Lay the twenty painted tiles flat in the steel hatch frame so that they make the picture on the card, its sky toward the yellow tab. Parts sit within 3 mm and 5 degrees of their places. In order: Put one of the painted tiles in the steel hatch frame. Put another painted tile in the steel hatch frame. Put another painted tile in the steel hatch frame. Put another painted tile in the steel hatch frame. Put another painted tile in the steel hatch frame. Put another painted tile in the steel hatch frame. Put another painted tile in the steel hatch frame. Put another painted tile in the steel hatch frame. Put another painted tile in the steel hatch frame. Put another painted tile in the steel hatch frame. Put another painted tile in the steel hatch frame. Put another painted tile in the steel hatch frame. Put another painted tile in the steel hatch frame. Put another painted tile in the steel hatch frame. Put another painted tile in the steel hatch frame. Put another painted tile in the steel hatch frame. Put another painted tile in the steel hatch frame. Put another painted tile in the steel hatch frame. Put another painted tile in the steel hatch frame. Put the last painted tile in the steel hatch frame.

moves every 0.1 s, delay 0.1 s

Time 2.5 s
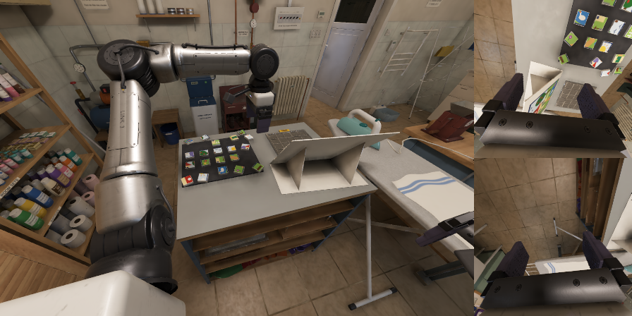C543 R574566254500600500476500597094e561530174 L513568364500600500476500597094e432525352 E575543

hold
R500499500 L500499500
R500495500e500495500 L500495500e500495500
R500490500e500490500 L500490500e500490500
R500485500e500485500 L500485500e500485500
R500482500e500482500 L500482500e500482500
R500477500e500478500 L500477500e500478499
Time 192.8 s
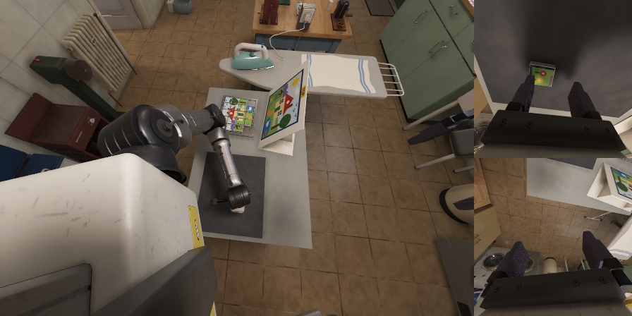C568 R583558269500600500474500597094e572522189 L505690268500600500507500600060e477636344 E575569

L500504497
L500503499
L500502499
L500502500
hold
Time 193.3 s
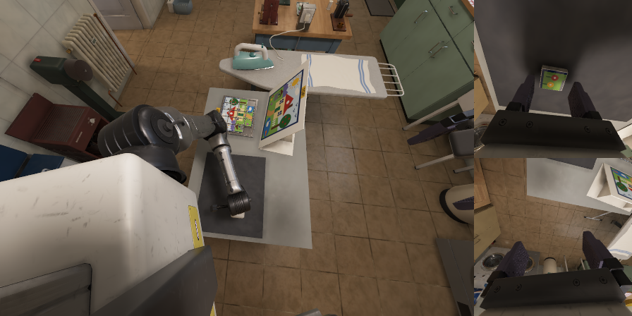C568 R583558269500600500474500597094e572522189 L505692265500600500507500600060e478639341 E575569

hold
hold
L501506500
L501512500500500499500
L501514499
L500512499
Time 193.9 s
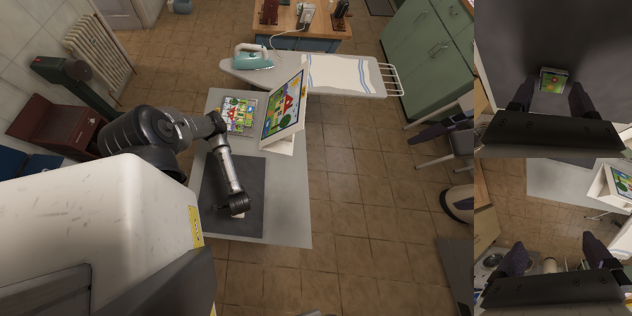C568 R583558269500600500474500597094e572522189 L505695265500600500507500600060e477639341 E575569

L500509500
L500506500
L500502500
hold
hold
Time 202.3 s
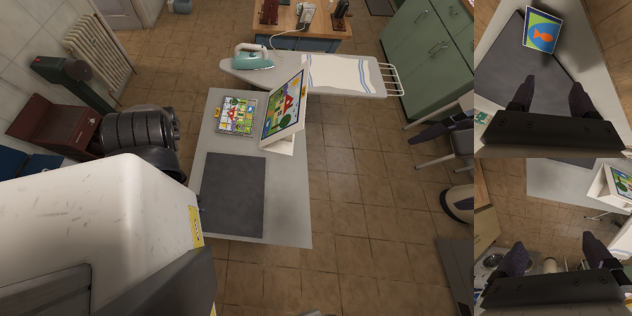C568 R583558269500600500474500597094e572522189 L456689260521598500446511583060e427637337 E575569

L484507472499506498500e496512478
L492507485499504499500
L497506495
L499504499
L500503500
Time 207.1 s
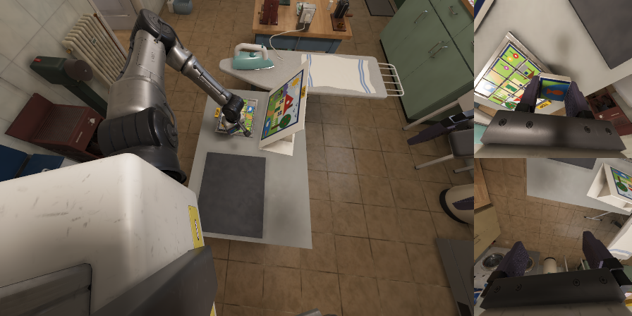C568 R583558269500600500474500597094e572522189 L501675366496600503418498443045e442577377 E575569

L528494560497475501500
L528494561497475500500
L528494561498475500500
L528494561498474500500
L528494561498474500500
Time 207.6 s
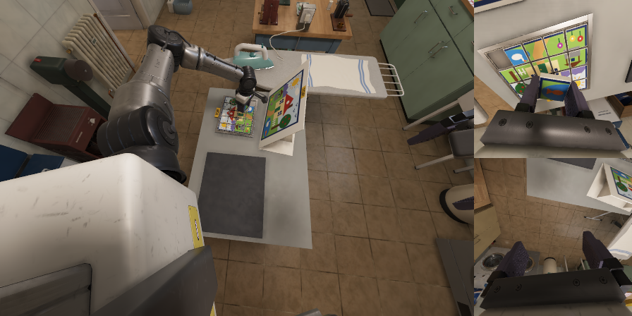C568 R583558269500600500474500597094e572522189 L514672394495600496448494415045e446585376 E575569

L528495560498475499500
L524497552498479499500
L519499539499484500500
L511501524500490501500
L506503512501495501500
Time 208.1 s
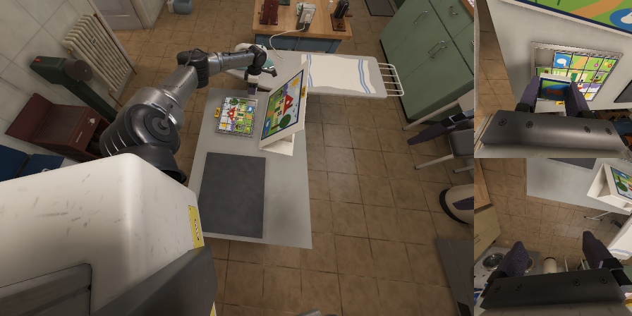C568 R583558269500600500474500597094e572522189 L526670420500599490482490402045e466600373 E575569

L501504505
L500504501
hold
hold
hold
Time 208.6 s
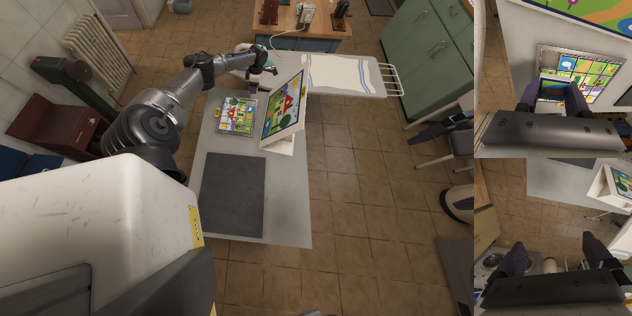C568 R583558269500600500474500597094e572522189 L526671422499600491485491402045e471601372 E575569

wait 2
R500502500 L500502500
R500508500e500508500 L500508500e501506501
R500516500e500517500 L500516500e501514501
R500524500e501523500 L500524500e501522500
R500527500e501524500 L500527500e503524499
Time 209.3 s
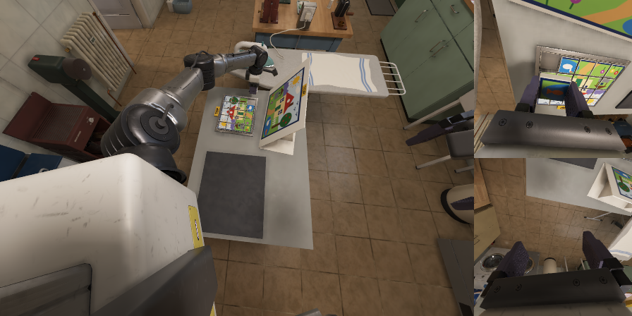C569 R580562268500600500474500597094e569525188 L523675421499600490484490402045e468603371 E575569

R500526500e501524500 L500526500e502524499
R500522500e500522500 L500521500e500522500
R500520500e500521500 L500520500e499521500
R500520500e500520500 L500520500e500520500
R500520500e500520500 L500520500e500520500
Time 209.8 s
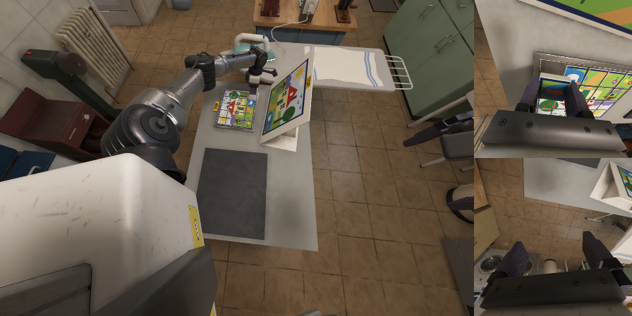C568 R579561270500600500474500597094e568525189 L522675423499600491485491402045e467603372 E575569

R500516500e499518500 L500516500e498518501
R500510500e498514501 L500510501e497513502
hold
hold
hold
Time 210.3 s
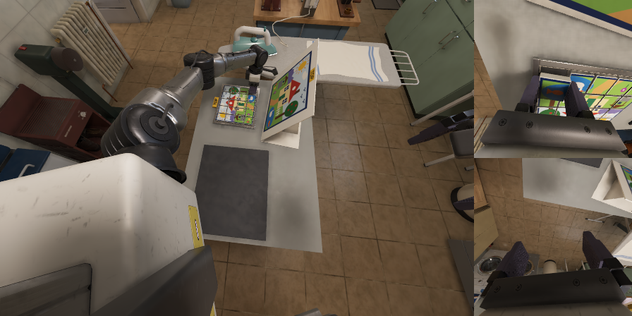C569 R578559267500600500475500597094e567523187 L523672420499600491484491402045e467602370 E575569

hold
hold
L500503500
L500506500500499501500
L499509499
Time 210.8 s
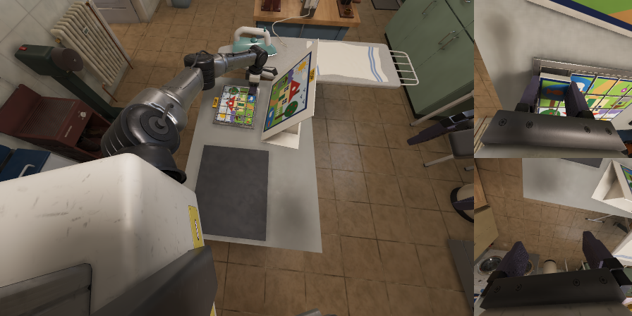C569 R578560267500600500475500597094e567524187 L523674420499600491484491402045e467602370 E575569

L500508499
L500506500
L500504500
L500503500
hold
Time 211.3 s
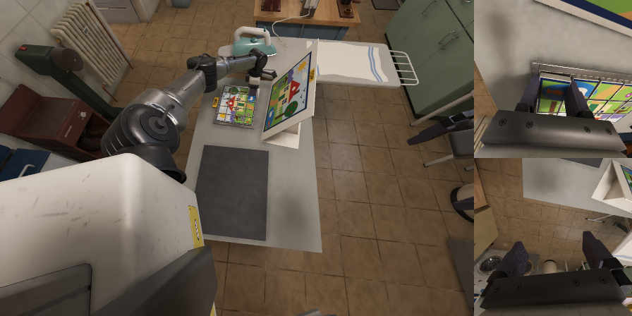C569 R578560267500600500475500597094e567524187 L522677420498600491485490402045e469604369 E575569

L500501500
hold
hold
L500501500500500500515
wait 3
L500501500
hold
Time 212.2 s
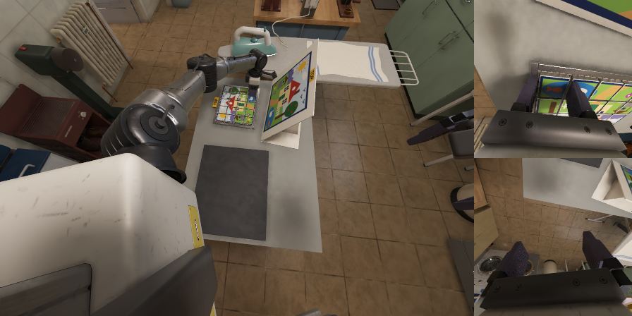C569 R578560267500600500475500597094e567524187 L523677420498600490485490402056e469604369 E575569

L500496501
L499487499500501500500
L499473499501503500500
L498460499501507500500
L497449495502510499500
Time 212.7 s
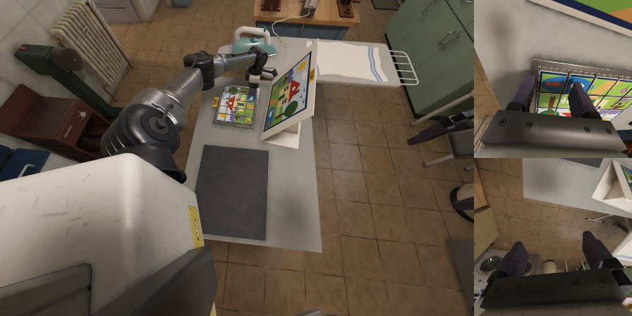C569 R578560267500600500475500597094e567524187 L522672420498600491483491402060e466602371 E575569

L495443490502512499500
L490442483502513499500
L487444476502514499500
L483451467502514499500
L479460458502513499500
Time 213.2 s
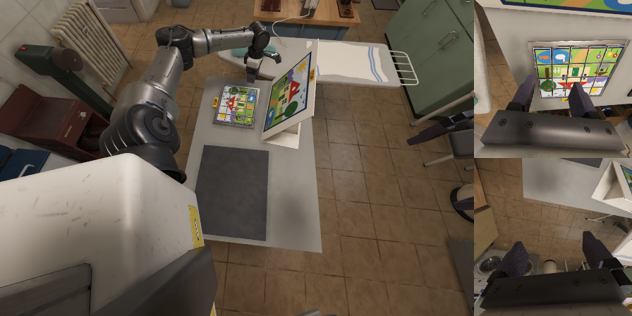C569 R578560267500600500475500597094e567524187 L518642412499600497460497408060e445579377 E575569

L478470456501512499500
L480479461501510499500
L486488472500507499500e484468495
L492494483499504499500
L497499492
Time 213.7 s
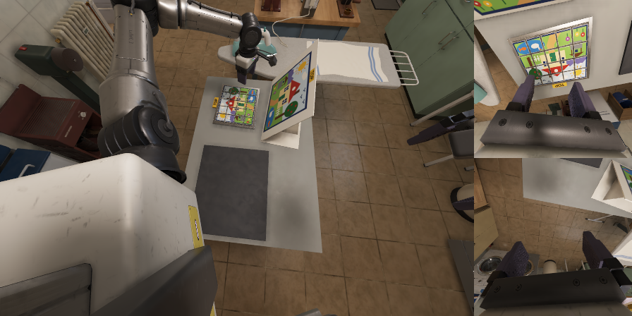C569 R578560267500600500475500597094e567524187 L509630394500600500445500416060e433558375 E575569

L499502498
L500503500500500500500
L500502500
hold
hold
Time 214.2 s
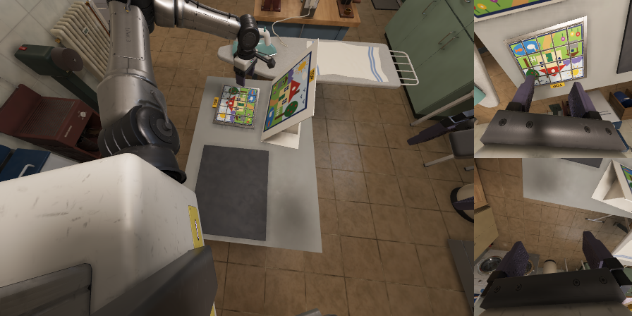C569 R578560267500600500475500597094e567524187 L508630392500600500444500417060e433557375 E575569

hold
hold
hold
hold
hold
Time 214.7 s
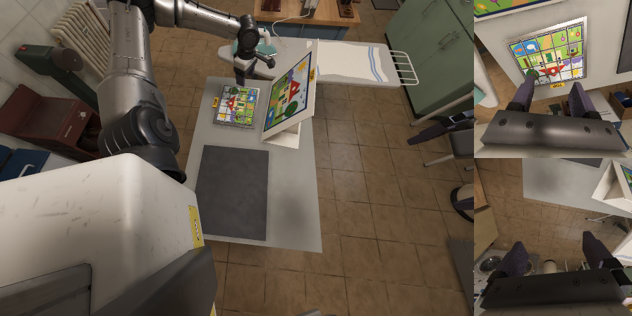C569 R578560267500600500475500597094e567524187 L508630392500600500444500417060e433557375 E575569

hold
hold
hold
hold
hold
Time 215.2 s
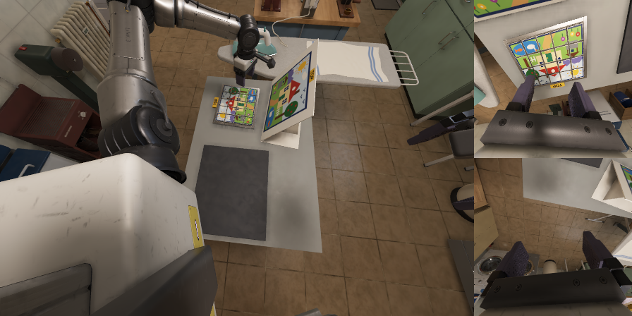C569 R578560267500600500475500597094e567524187 L508630392500600500444500417060e433557375 E575569

done
